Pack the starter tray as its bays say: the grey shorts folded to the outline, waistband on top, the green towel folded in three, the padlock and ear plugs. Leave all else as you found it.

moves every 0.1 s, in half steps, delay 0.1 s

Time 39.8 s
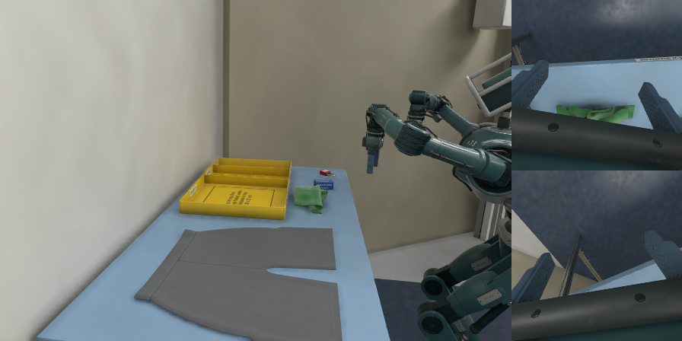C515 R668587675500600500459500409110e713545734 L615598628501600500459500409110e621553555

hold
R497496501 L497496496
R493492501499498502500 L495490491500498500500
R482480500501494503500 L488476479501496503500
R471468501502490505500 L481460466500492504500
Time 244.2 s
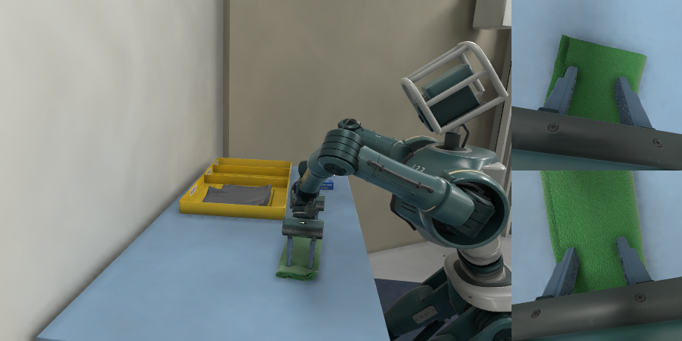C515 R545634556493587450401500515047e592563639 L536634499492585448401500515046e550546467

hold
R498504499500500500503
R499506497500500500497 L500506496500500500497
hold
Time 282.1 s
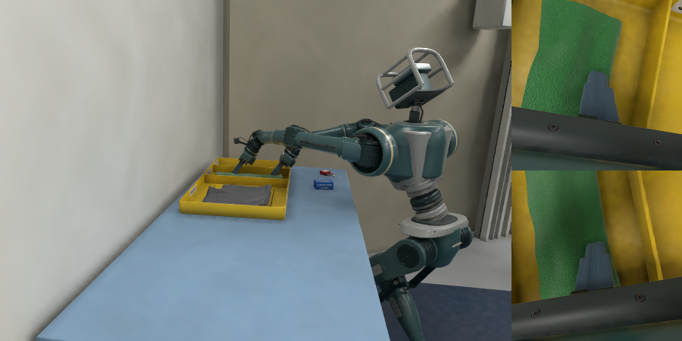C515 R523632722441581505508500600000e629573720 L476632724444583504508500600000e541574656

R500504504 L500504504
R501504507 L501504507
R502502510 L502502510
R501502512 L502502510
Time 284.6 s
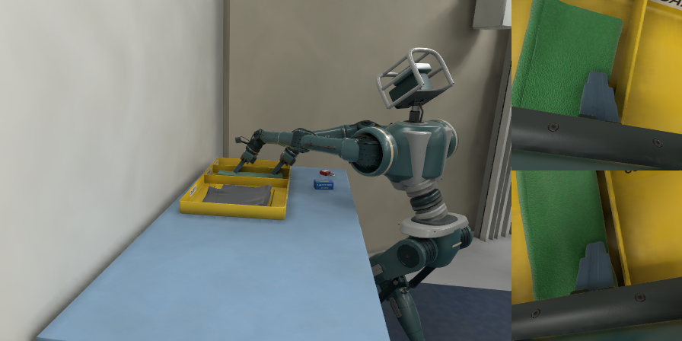C515 R524632729441581505508500600000e630575722 L477632731444582504508500600000e550578667

R508454497499502502506 L504452491500500500507
R509456495499500502511 L507448490500502500514
R512460494500500504500 L511446487
R515464492501500507517 L512448484502500501520
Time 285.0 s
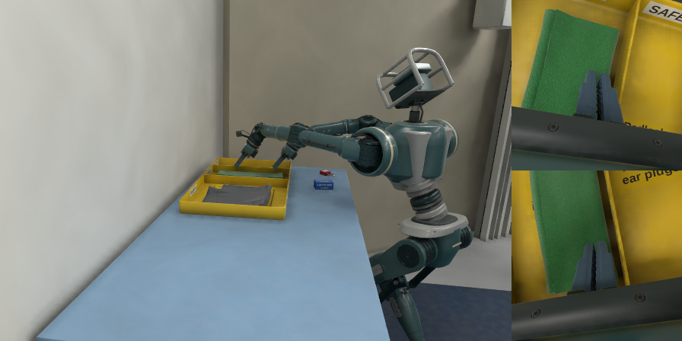C515 R525624729441580505509500600003e632569725 L478623730444583505509500600005e545572662

R517466493500500509500 L512448479501498503500
R520468492500500509509 L512450475499500502514e482456463
R522470491501500507500 L513452473499500502500
R525472490501500507509 L513452468501500503513
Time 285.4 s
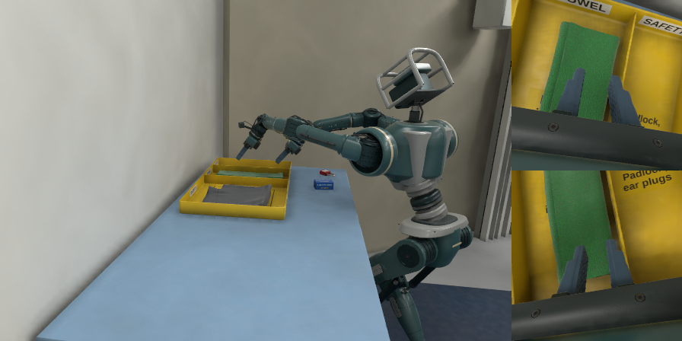C515 R529616727436577506509500600028e638561730 L481612726443582505509500600034e541563654

R528474489501500507500 L515454465501500503500
R530476488500500509509 L515454459499500502513
R533476487500500509500 L517456455499500502500
R535478488501500507509 L518458453499500502514
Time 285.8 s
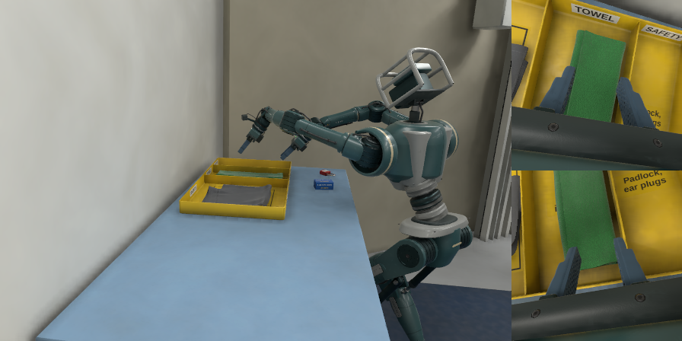C515 R535611725432573506509500600045e644553734 L484603718442581505509500600056e537556644

R539482488501500507500 L518460449501498503500
R541486484501500507509 L519462447501498503514
R544490483501500507500 L520464443499500502500
R544490483501498507505e534466507 L520468443499500502509e495480440
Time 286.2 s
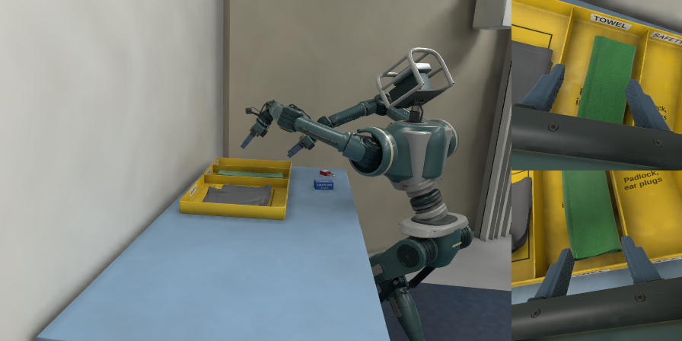C515 R543606722427569507509500600063e651544736 L488594707440580506509500600079e534551631

R540494486499498506500 L519472447
R535496488500500504500 L515480454
R524500492 L510488469
R513500495501500503500 L506492483499500502500
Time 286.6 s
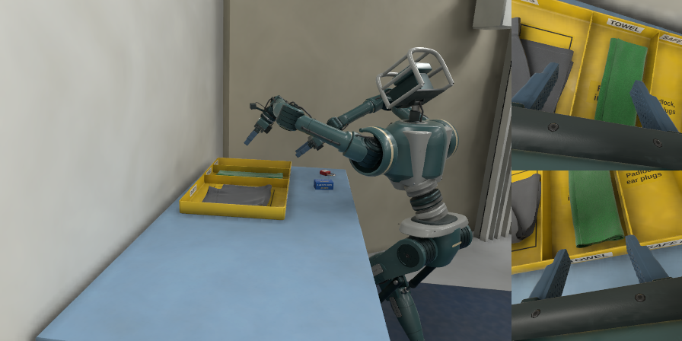C515 R551605719424565507509500600068e658540738 L493588696439579506509500600088e533548620

R505500498 L503496493
R503500499500500500503 L500500496500500500503
hold
hold
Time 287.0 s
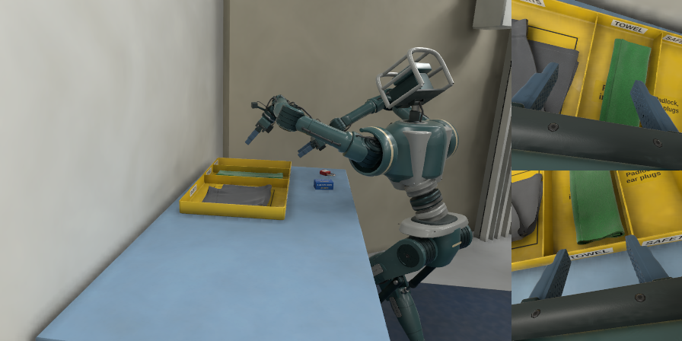C515 R553605718423564507509500600069e659540739 L494587694439579505509500600091e533548617

L501500503
hold
hold
hold
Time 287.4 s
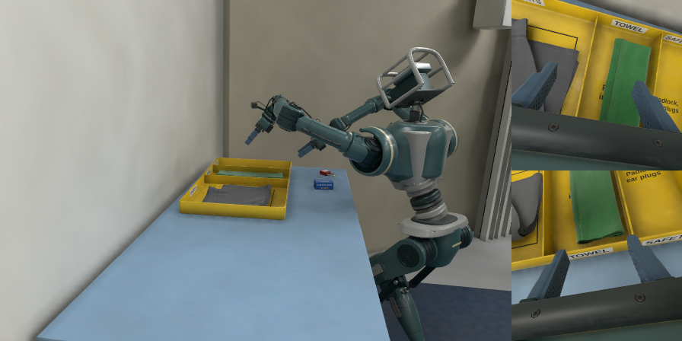C515 R553605718424564507509500600071e659540739 L494587694439579506509500600091e533548617

R501502503498502499500 L502498496
R506502505497504496500 L503496493
R512504512497506492500 L505492485500498500500
R518506518494510488500e506484492 L509488477500498500503
R525508523492514485500e508484493 L513484468500498500500
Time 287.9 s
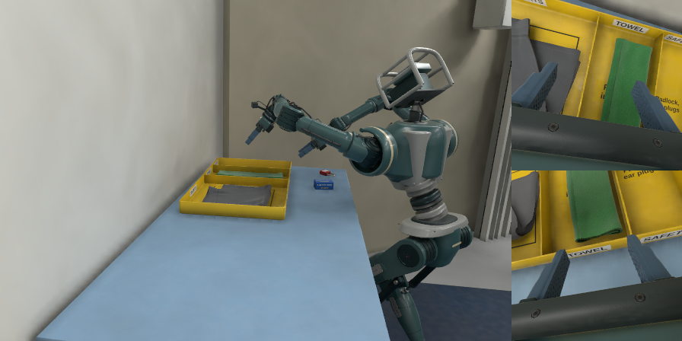C515 R554605719426566508511501599071e660539739 L494587692439579505509500600091e533548616

R530508525491516482500e512488499 L515482463500498500504
R533510529490518480500e512494503 L519480460500496500500
R534510532490520480497 L520480458500496500506
R534510532490518480500 L518480458498496499500
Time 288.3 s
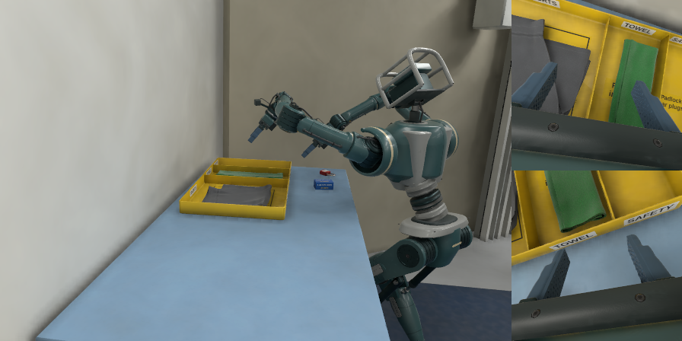C515 R560607724435576511523506597071e662536738 L498583685439579504507500600091e533548609

R535510530488518479500 L518480458498496499505
R536510531488520479500 L518480458
R535510528491520478500 L518480458500498500500e506498465
R536510526491518478500 L519478456500496500500
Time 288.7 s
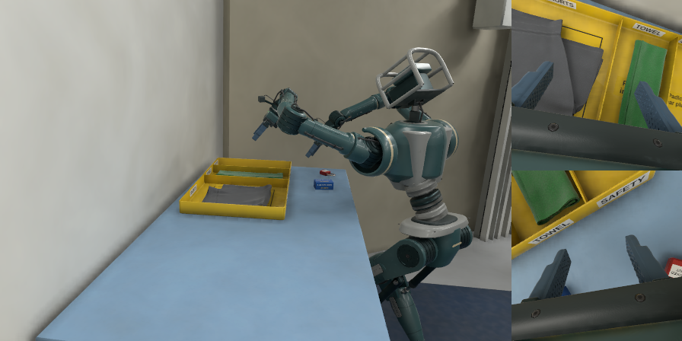C515 R568609731449585512538509592068e664537741 L502579676439579503505500600099e533548602

R535508528490518480500 L520478458500496500504
R536508531488518479500 L520480458500496500500
R535508530488518479500 L518480458
R535510528490518480500 L518480458498496499500
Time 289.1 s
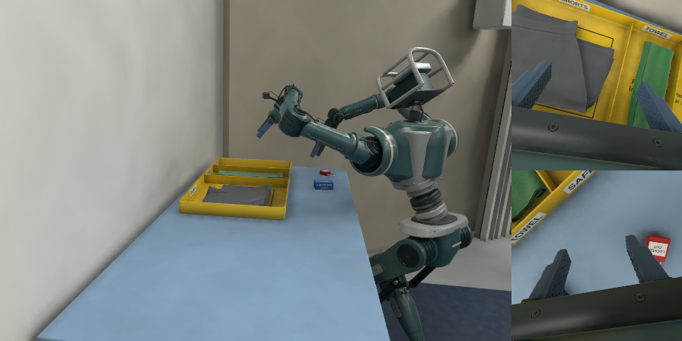C515 R575611737465593511551509586068e666539742 L506574667438579502502500600103e535549595

R535510528491520478497 L518480458498496499503
R535508528491520478500 L520478458500496500500
R534506527490518480500 L518480458
R534506527490518480500 L518480458500496500500
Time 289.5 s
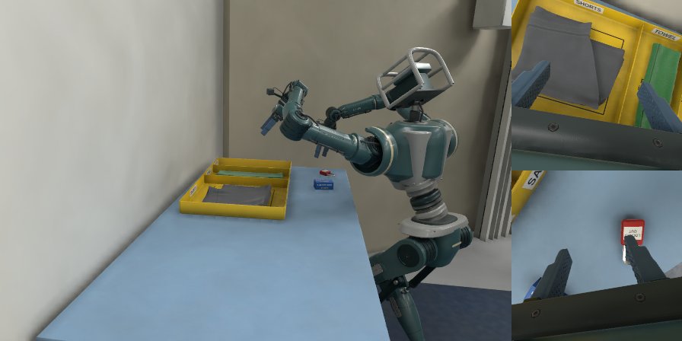C515 R583613743481598508564506577065e666540743 L510570659438579500500500600106e536551589

R534508527490518480500 L517480459500496500503e509502476
R528506520491514482500 L516484468e510496478
R523504517493512488500 L513488473498498499500e511492481
R515502511497508492500 L509490482e509492486
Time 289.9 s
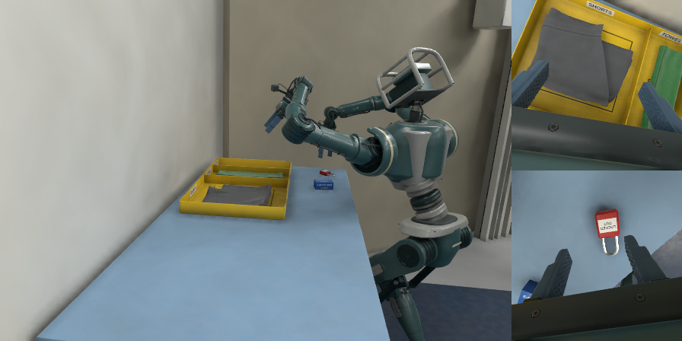C515 R590614748496600502573502568065e665543744 L513566650438579499498500600109e537552583

R509504509498504495500 L505494489500498500500e506496492
Le502498496
hold
hold
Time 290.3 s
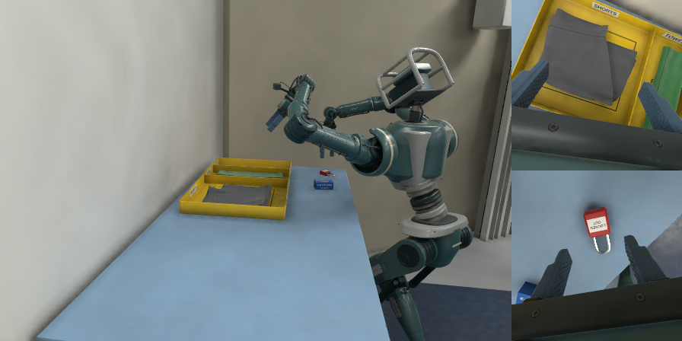C515 R592615750500600500576500565065e665544745 L515564648438579498497500600109e539551581

hold
hold
R502500501500502500500 L499500502
R504500502 B500500502
R505498503 L500500504500502500500 B500500503
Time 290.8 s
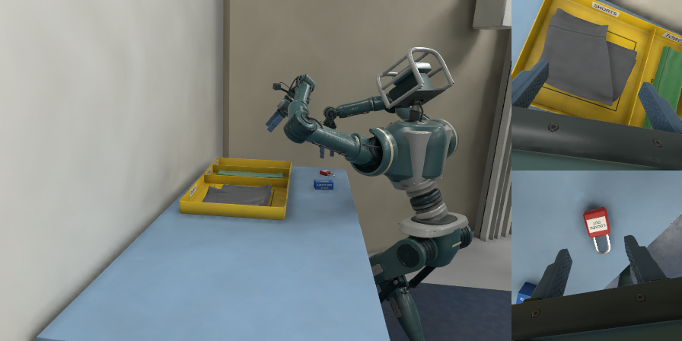C515 R592615750500600500576500565065e665543745 L515564648439579498497500600109e539551582

R505498503 L501500507 B500499504
R507500503500502500500 L501500512500502500500 B500499505
R511500505500504500500 L500498513500502500500 B501499506
R511500505 L500500513500504500500 B501500507
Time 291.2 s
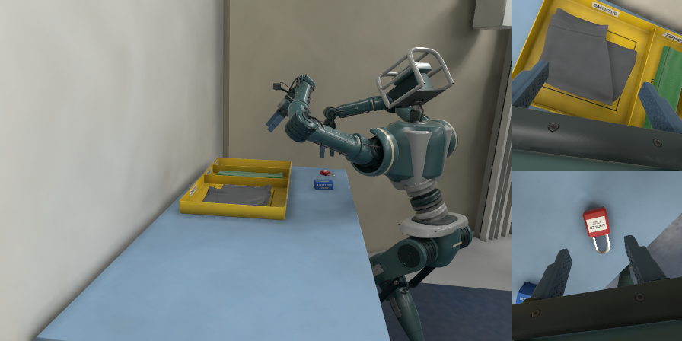C515 R592615750500600500576500565065e665543745 L515564648438579498497500600109e539550581

R513500506500504500500 L499500515500504500500 B501499509
R514500507500504500500 L500500518500504500500 B500499510
R516500508500504500500 L502500519500504500500 B500499511
R518500509500504500500 L503500521500506500500 B501499512
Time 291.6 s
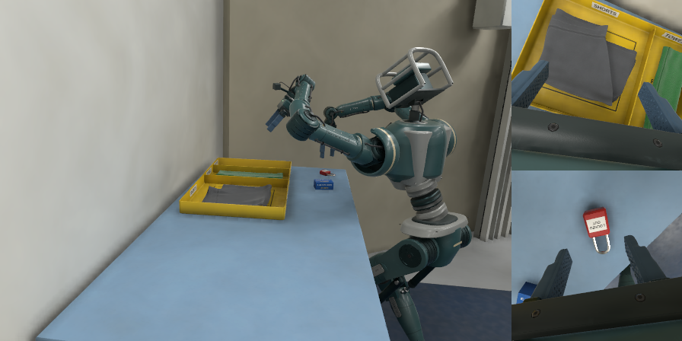C515 R592615750500600500576500565065e665542747 L515564648438579498497500600109e540548581

R518500509500506500500e515490501 L500500522500506500500 B501499513
R522500510500506500500 L500500527500506500500 B501498514
R523500509500506500500 L502500528500506500500 B501498515
R523500511500506500500 L502500528500506500500 B501498516
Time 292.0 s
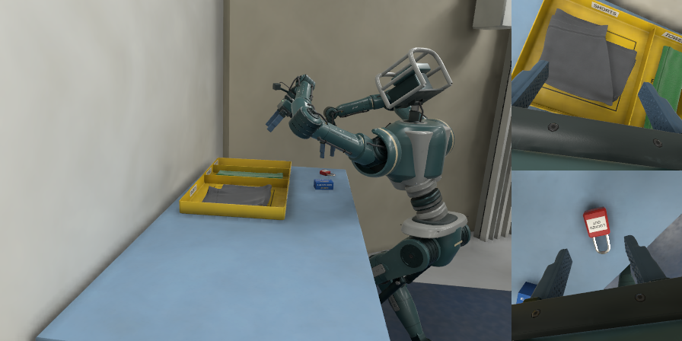C515 R592615750500600500576500565065e665541748 L515564648439579498497500600109e542546579

R525502512500506500500 L501500529500506500500 B501499517
R525500512500506500500 L501500531500508500500 B501498517
R527498513500508500500 L501500534500508500500e500482518 B501498518
R529500514500508500500 L502500537500508500500e502480519 B501498519
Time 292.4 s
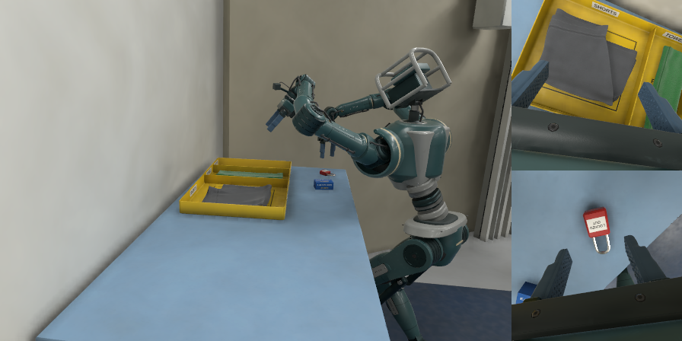C515 R592615750500600500576501565065e665540751 L515564648439579498498500600109e545544579

R531500515501508498500 L503500535500508500500 B501498520
R532500513501508498500 L502500537500508500500 B501498521
R531500515500508500500 L502500538500510500500 B501498522
R532500516500510500500 L502500538500510500500 B502498522
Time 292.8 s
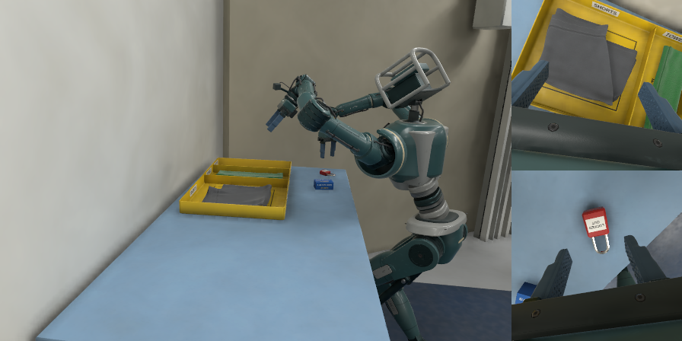C515 R592615750500600500576500565065e664539754 L515564648439579498497501600109e549540578

R532500516500510500500 L503500541502510501500 B502497523
R534500516500510500500 L502500543502508501500 B501497523
R537500515498510499500 L503500544500510500500 B501498524
R537500515500508500500 L504500542500510500500 B501498524
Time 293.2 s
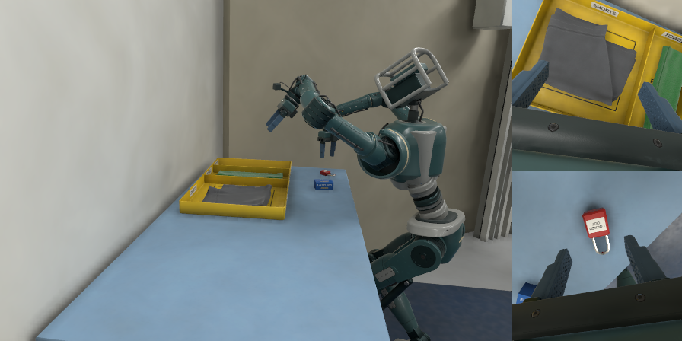C515 R592615750500600500576500564065e664539758 L515564648438579498497500600109e552538577

R536500517500508500500 L502500543500510500500 B502497525
R536500517500510500500 L503500546500510500500 B502497525
R538500518501512498500 L503500546500510500500e500484529 B502497525
R536500517501510498500 L501502545500510500500 B501498525
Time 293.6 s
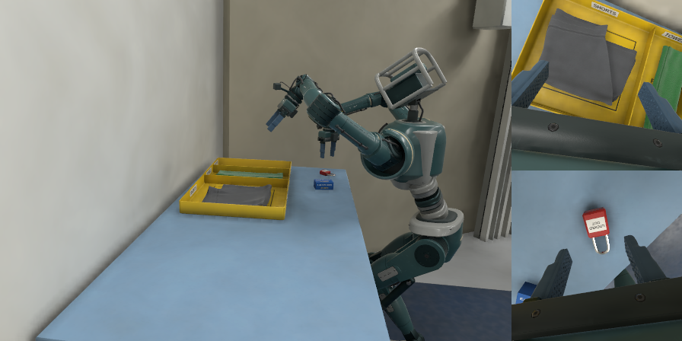C515 R592615750500600500576501565065e664539762 L515564648438579498497500600109e556536577

R539498516500510500500 L503500544500510500500 B501498526
R539500516500510500500e540498508 L504500546500512500500 B502498526
R538500518500510500500e539498507 L503500546500512500500 B502497526
R538500518500510500500e540502508 L502500547500510500500 B502497526
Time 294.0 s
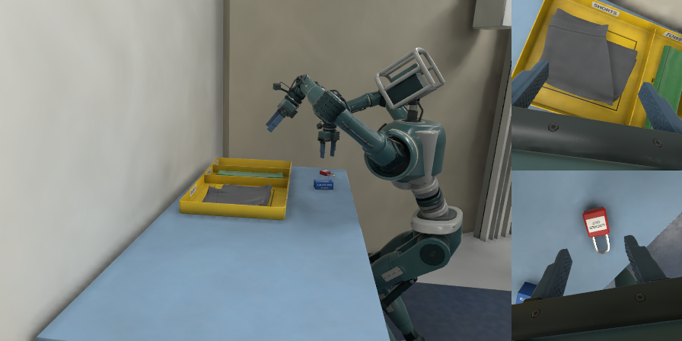C515 R592615750500600500576500565065e663539766 L515564648439579498497501600109e560533577

R540500519500510500500e542506509 L504500546500510500500 B501497526
R538500518500510500500 L504500546502510501500 B501497525
R537500515500510500500 L503502546502510501500 B501497525
R539500516501510498500 L503502546500510500500 B502498525
